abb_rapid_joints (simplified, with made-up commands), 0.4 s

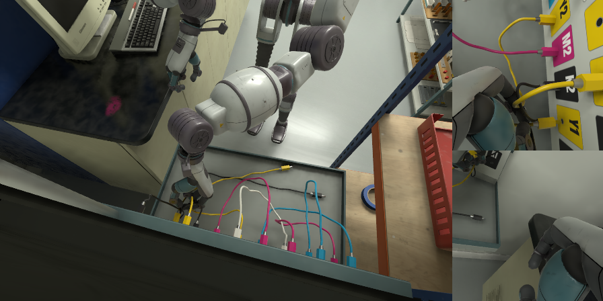R joints 83 54 -96 128 32 -88 99, 559 -196 964, -1 -4 -100, 94 -34 0, 16, tips 24 33 133, 25 84 136, 9 55 93. L joints 61 -1 -35 53 13 -76 157, 942 -33 908, 68 -46 -57, 20 -64 74, 0, tips 22 -55 134, 27 -72 136, 9 -56 78. Torso joints 555. Base. Camera 1010 198 1539, -40 -25 -88, -40 91 -7
T_ROB_R: MoveAbsJ [82.7,54.5,-96.4,128.2,32.3,-87.6,99.2], v10, fine, tool0;
T_ROB_R: g_MoveTo 16.3;
T_ROB_R: Set_thumb [24.5,32.5,133.2];
T_ROB_R: Set_index [25.4,83.8,135.6];
T_ROB_R: Set_middle [8.9,54.5,92.8];
T_ROB_L: MoveAbsJ [60.9,-1.4,-35.2,53.1,13.1,-76.2,157.5], v10, fine, tool0;
T_ROB_L: g_MoveTo 0.0;
T_ROB_L: Set_thumb [22.1,-54.5,134.2];
T_ROB_L: Set_index [26.8,-71.7,135.9];
T_ROB_L: Set_middle [8.8,-56.2,78.1];
Set_torso [554.7];
Set_base [0.0,0.0,0.0];

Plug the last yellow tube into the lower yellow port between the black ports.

T_ROB_R: MoveAbsJ [82.7,54.5,-96.4,128.1,32.3,-87.6,99.2], v10, fine, tool0;
T_ROB_R: g_MoveTo 16.4;
T_ROB_R: Set_thumb [24.6,32.4,133.2];
T_ROB_R: Set_index [25.0,84.5,135.1];
T_ROB_L: MoveAbsJ [61.5,-1.7,-35.0,51.4,13.2,-75.3,157.1], v20, fine, tool0;
T_ROB_L: Set_thumb [26.1,-68.1,125.2];
T_ROB_L: Set_index [28.9,-58.8,128.9];
T_ROB_L: Set_middle [8.8,-56.1,77.5];
Set_base [0.0,-0.1,0.0];
